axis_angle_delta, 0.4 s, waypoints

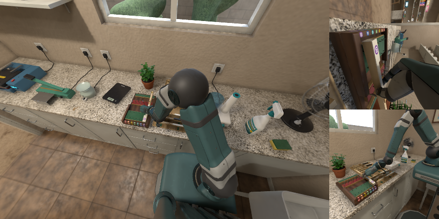R 455 388 87, 75 3 -66, -2 100 2, 1, tips 15 35 124, 16 58 125, 6 45 63. Base. Head 10 56. Camera 10 186 757, 55 10 -83, 17 -98 0

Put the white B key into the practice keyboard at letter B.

position: 0.0 0.0 -0.5; rotation: 0.33 -0.83 -0.45 0.1; gripper: 0.0; thumb: 0.0 1.0 -0.3; index: 0.2 -1.0 -0.4; middle: 0.0 0.0 0.0
